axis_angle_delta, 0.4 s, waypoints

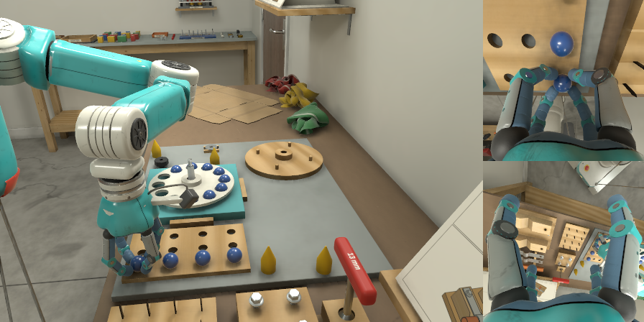R 405 -110 321, 0 0 -100, 0 100 0, 126, tips 0 -73 123, 72 0 123, 0 72 123, -72 0 123. L 403 150 35, 0 0 -100, 97 -25 0, 23, tips 0 18 122, 19 0 122, 0 -19 123, -17 0 122. Base. Camera 732 -188 425, -37 82 -45, 92 40 -2

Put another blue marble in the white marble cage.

left position: -0.5 1.0 3.5; rotation: 0.00 0.02 1.00 5.3; gripper: 0.8; thumb: 0.0 -0.3 -0.1; index: -0.5 0.0 -0.2; middle: 0.0 0.4 -0.1; ring: 0.4 0.0 -0.1
base: -0.1 0.0 0.1
